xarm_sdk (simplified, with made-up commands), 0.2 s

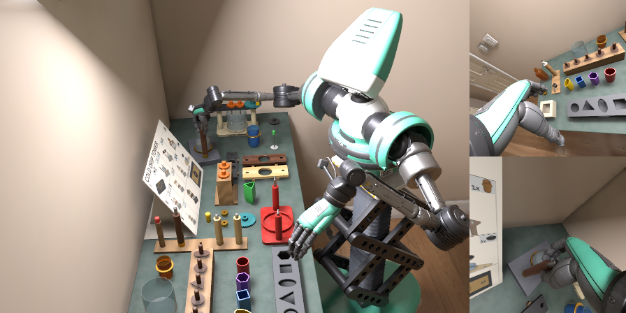R 431 -572 164, -1 0 -100, 22 -98 0, 20, tips 14 29 124, 24 64 125, 5 64 125, -10 43 55, -22 42 50. L 471 371 309, 0 0 -100, -100 0 0, 96, tips 15 12 123, 21 -106 124, 4 -106 125, -12 -107 122, -28 -104 102. Base. Camera 991 1209 1226, -31 -78 -54, -91 41 -8
right.set_servo_cartesian([430.8, -572.0, 164.4, 180.0, 0.4, 12.8])
right.set_gripper_position(174)
right.move_thumb(13.9, 29.1, 123.7)
right.move_index(24.0, 63.7, 124.8)
right.move_middle(5.5, 63.7, 125.0)
right.move_ring(-9.9, 43.1, 55.5)
right.move_little(-22.1, 41.7, 50.5)
left.set_servo_cartesian([470.9, 370.6, 309.0, 179.9, 0.0, -90.0])
left.set_gripper_position(850)
left.move_thumb(15.1, 12.1, 123.1)
left.move_index(21.1, -105.7, 124.2)
left.move_middle(4.0, -106.2, 125.3)
left.move_ring(-12.5, -106.9, 121.5)
left.move_little(-28.1, -104.4, 102.2)
base.move(0.0, 0.0, 0.0)

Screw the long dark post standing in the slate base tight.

right.set_servo_cartesian([430.2, -571.3, 164.0, 180.4, 0.6, 32.8])
right.set_gripper_position(197)
right.move_thumb(14.9, 28.1, 123.7)
right.move_index(24.0, 66.7, 124.8)
right.move_middle(5.5, 65.2, 124.9)
right.move_ring(-9.9, 42.3, 55.5)
right.move_little(-21.3, 40.9, 51.2)
left.set_servo_cartesian([470.9, 370.9, 308.8, 179.9, 0.0, -90.0])
base.move(0.0, -0.2, 0.0)
